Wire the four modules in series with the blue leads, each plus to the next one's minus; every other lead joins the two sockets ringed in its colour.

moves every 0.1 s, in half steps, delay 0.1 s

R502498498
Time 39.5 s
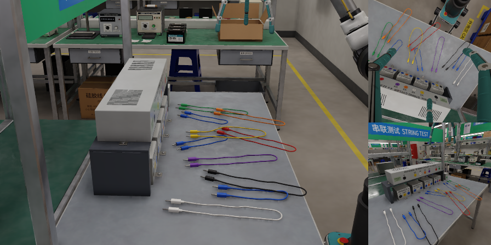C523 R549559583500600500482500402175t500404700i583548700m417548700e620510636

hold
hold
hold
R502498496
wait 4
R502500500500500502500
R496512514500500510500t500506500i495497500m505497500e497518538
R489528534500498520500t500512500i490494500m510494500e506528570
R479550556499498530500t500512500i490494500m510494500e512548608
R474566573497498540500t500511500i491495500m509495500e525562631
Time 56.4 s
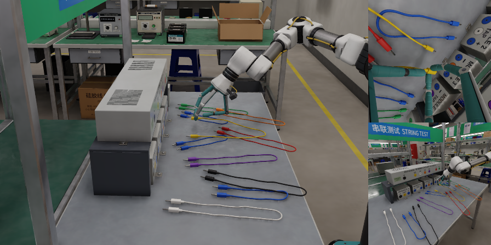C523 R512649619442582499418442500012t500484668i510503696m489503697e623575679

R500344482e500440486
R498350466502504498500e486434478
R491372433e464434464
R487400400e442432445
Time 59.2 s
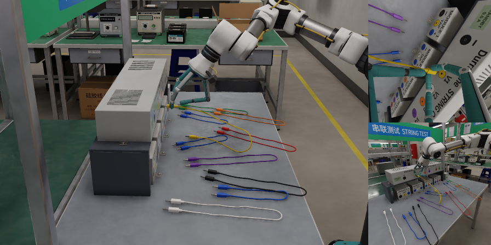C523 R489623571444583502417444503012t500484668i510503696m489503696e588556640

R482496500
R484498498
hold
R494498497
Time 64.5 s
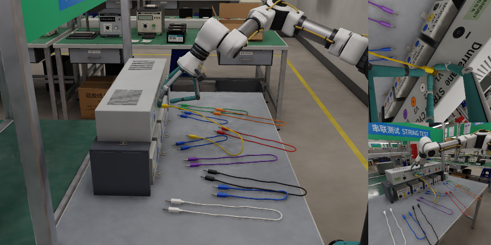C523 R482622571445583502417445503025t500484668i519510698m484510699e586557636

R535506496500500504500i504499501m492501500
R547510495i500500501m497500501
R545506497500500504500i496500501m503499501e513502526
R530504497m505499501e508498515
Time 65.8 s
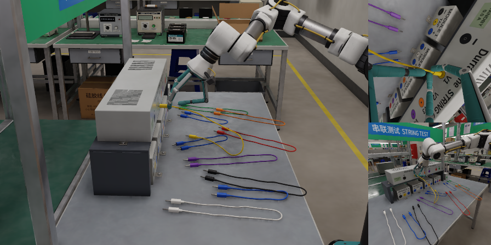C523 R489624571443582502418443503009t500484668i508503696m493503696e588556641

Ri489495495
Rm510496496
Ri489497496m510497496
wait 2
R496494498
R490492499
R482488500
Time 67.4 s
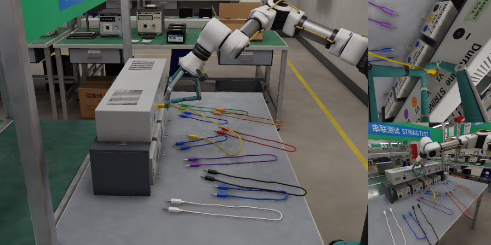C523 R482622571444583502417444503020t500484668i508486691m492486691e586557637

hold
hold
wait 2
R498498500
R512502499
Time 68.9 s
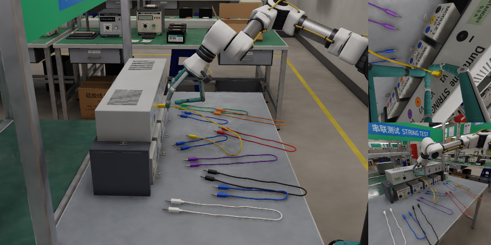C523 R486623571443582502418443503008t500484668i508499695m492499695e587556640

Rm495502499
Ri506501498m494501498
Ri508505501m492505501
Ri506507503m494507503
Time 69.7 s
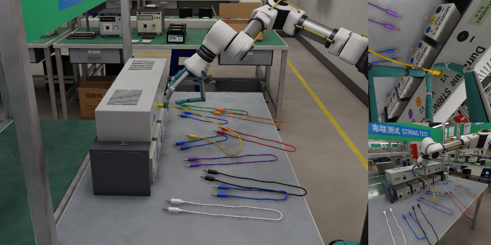C523 R486623571443582502418443503023t500484668i517509698m483509698e588556640

Ri501501502m499502502
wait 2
R514480498
R528460503
R548440523500502500500
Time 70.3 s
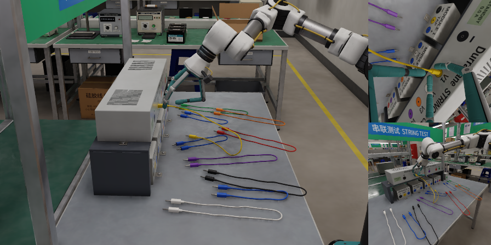C523 R487622571443582502418443503024t500484668i517510699m483510699e588555640

R561434551500504500500
R563454583500508500500e559486571
R557480607500512500500e564502581
R545512622500518500500e562516581
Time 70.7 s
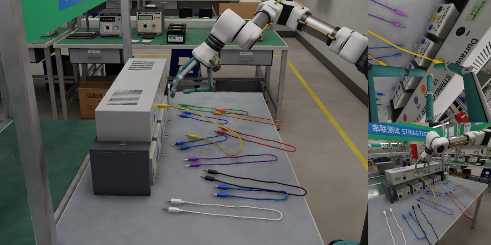C523 R495613580442582503418442505024t500484668i517510699m483510699e597553650

R535530626500520500500e558528577
R526542628502522500500
R520550627502524498500
R516554627502524498500
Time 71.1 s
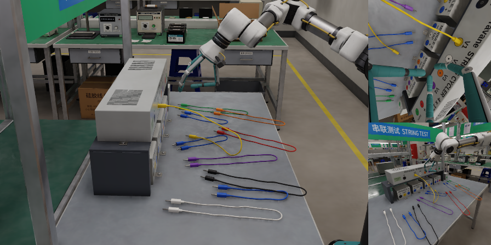C523 R501619602443582510420442515024t500484668i517510699m483510699e605557662

R517556625500524500500e545540551
R517556625500524500500
R517556625500524500500
R517556625500524500500
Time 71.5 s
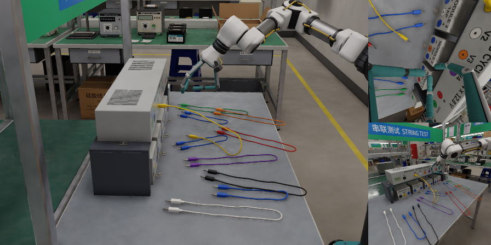C523 R503628622445582517422443525024t500484668i517510699m483510699e613563670

R514558626502522500500
R514558626502520500500e546544539
R517554625502518500500e546536535
R514548608
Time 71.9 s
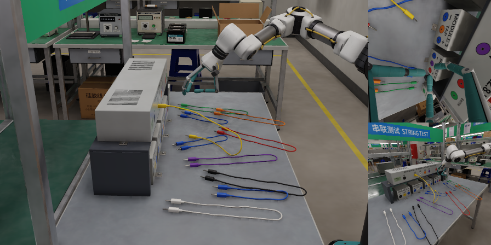C523 R505636640447582523425443533024t500484668i517510699m483510699e620570676

R513536586
R508522553
R505510527
hold
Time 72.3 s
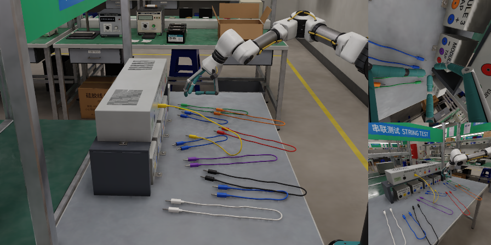C523 R506642653448582525426443536024t500484668i517510699m483510699e625573679

hold
hold
hold
R496518504
R489542509
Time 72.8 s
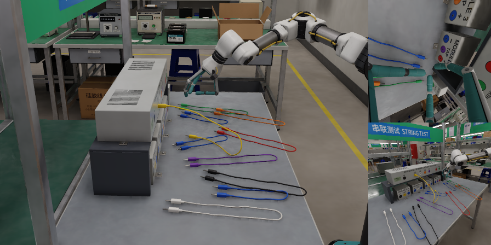C523 R506643654448582525426442535024t500484668i517510699m483510699e625574679

R482580518500502500500
R478606522e473532491
R480614520
R486602515
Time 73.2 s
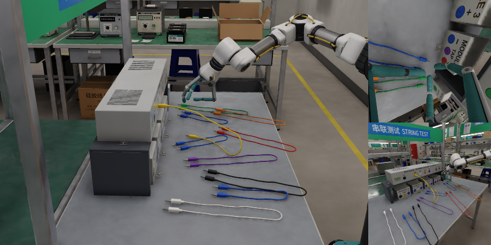C523 R503655657449582526426443536024t500484668i517510699m483510699e621578678

R493578507
R500556502
R502532500
R502516498
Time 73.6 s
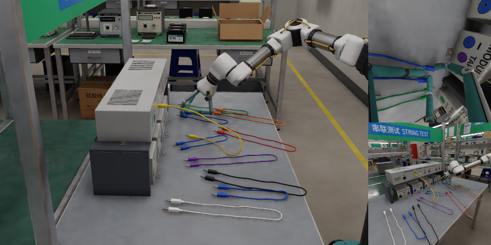C523 R502668659449582526427443536024t500484668i517510699m483510699e619582678

hold
hold
hold
hold
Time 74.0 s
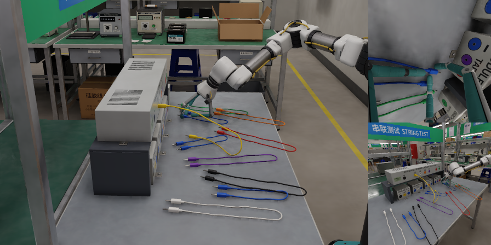C523 R502669659448582525427442536024t500484668i517510699m483510699e619582678

Ri488493496m512493496
hold
Ri488493496m511493496
Ri488494495m512494495
Ri488495495
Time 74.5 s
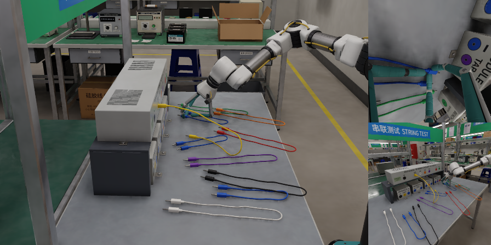C523 R502669659448582525427442536013t500484668i510504697m490504697e619582678

Ri489497496m512497496
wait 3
R502482498
R502464498
R504432498500496500500
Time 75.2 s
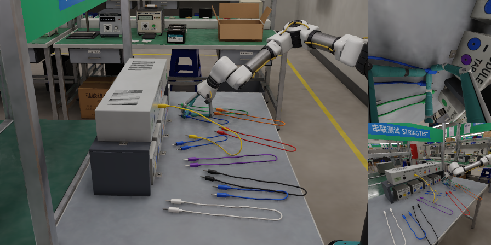C523 R502668659449582525427443536012t500484668i510503697m490503696e620582678

R508406497500492500500
R513382493500486500500
R516370482500478500500
R518380450500472500500
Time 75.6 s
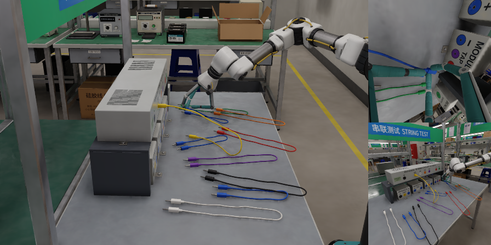C523 R503655658447582523425443533012t500484668i510503697m490503696e625578680

R516404413500470500500e512470501
R513438381500468498500e489474491
R509468362500466498500e472478483
R504498358500466498500e460484478
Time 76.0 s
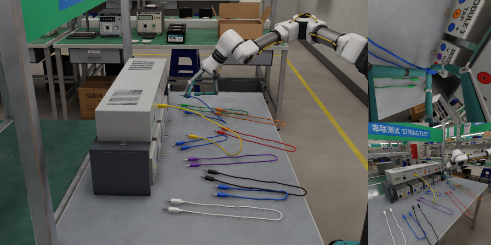C523 R505641645444582514421443520012t500484668i510503697m490503696e625574679

R499526365500468500500
R485564394500474500500
R476594427500478500500
R466600462e456534479
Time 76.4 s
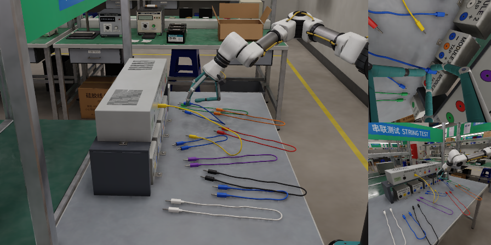C523 R504646625443582505418443507012t500484668i510503696m490503696e617574675

R464588482
R462562494
R468540497
R478520498
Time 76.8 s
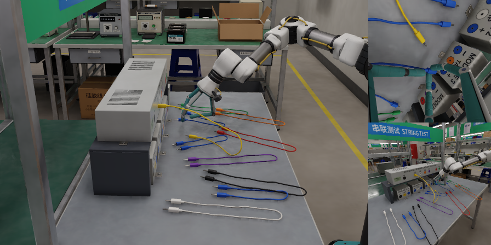C523 R498659622443582503418443504012t500484668i510503696m490503696e611578672

R490508499
hold
hold
hold
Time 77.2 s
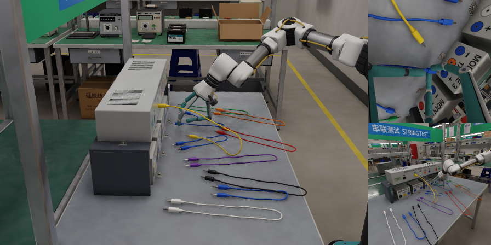C523 R496661622443582502418443504012t500484668i510503696m490503696e610579672

R490496497500500502500
R480498498
R472498497
R472498499500502502500
R476498499
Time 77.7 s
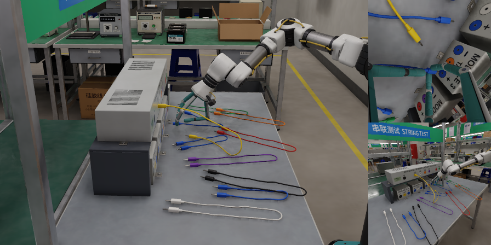C523 R492661622443582502418442504012t500484668i510503696m490503696e608579670

R482498500
R482496498
R484496498
R488496499
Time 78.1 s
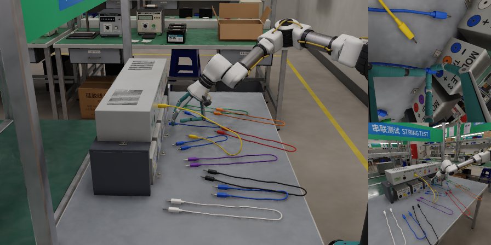C523 R489661622442582503419442505012t500484668i510503696m490503696e606580668

hold
hold
hold
Ri483494494m517494494
Ri474490488m526490488
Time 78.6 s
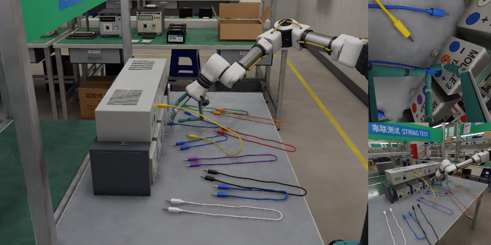C523 R488661622442581503419442505011t500484668i510501696m490502696e605580668

Ri474492488
Rm525494488
Ri475497489m525497489
hold
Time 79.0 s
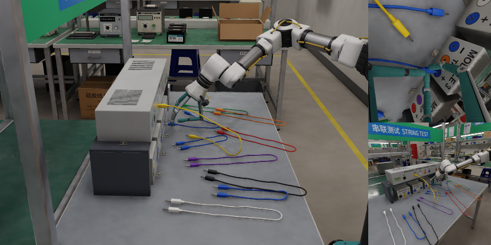C523 R488661622442581503419442504011t500484668i510497695m491497695e605580668

hold
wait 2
R496494500
R490494499e489496491
R480492500e485492486
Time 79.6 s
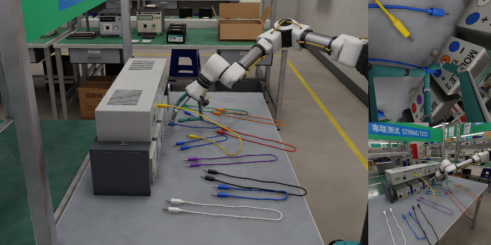C523 R487661622442581503419442504011t500484668i509497695m491497695e605580668

R472492499
R466490500
R466492500
R472492499
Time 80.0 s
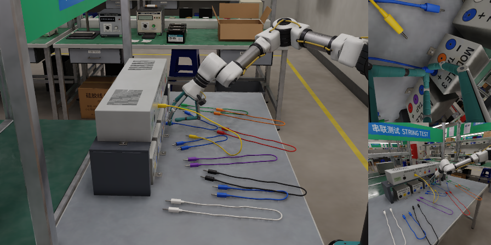C523 R484660623442582503419442505013t500484668i509493694m491494694e602578665

hold
hold
R492494499
hold
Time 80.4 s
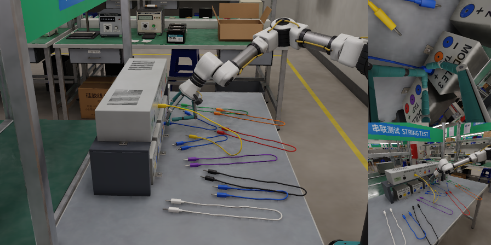C523 R482660623443582503418443505016t500484668i509490693m491491693e601578664

hold
R510498499
R522502498
R524502499
R520502498
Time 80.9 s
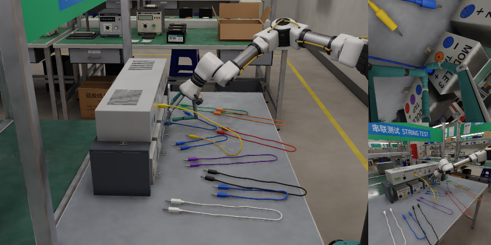C523 R483661622442581503419442504012t500484668i509495694m491496695e603579666

R512500497
hold
hold
hold
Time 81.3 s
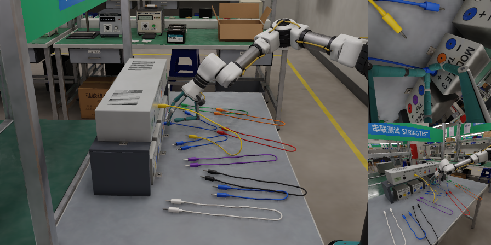C523 R484661622442581503419442504011t500484668i509498695m490499695e603579666

Ri514508499m486508499
Ri511506497m489506497
Ri511505496m489505496
Ri507506502m492506502
Ri501505505m499505505
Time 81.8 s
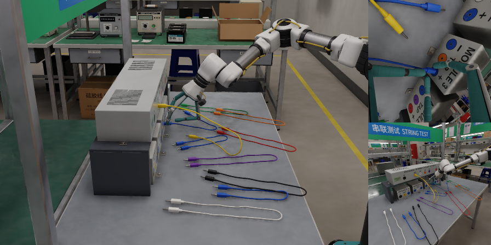C523 R485661622442581503419442504029t500484668i522507694m477507694e604579666

Ri495503505m505503505
Ri495501504m505501504
hold
Ri499501502m501501502
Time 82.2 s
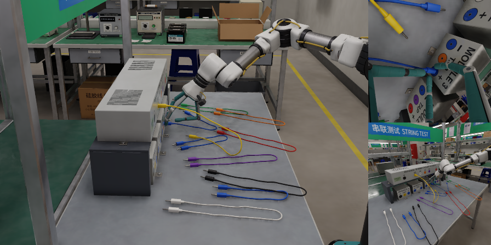C523 R485661622442581503419442505025t500484668i518510699m482510699e604579666

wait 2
R512480497
R526460497
R547430495500506500500e532472522
R567412497500510500500e543460527
